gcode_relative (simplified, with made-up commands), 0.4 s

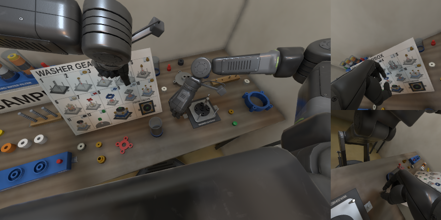R 309 -137 68, 0 0 -100, -58 82 0, 0, tips 15 38 125, 16 57 125, 6 44 71, -10 40 63, -22 39 57. L 379 58 263, 0 -1 -100, -91 -42 0, 6, tips 17 -32 106, 18 -62 108, 6 -44 75, -10 -40 66, -22 -39 59. Base. Head -12 59. Camera 71 -15 567, 48 -11 -87, -21 -98 0

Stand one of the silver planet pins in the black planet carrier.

T1 G91 G1 X17.9 Y-52.2 Z27.8 A0.1 B0.0 C10.9 S0.0
T2 G91 G1 X0.0 Y0.0 Z0.0 A0.0 B0.0 C0.0 S5.6
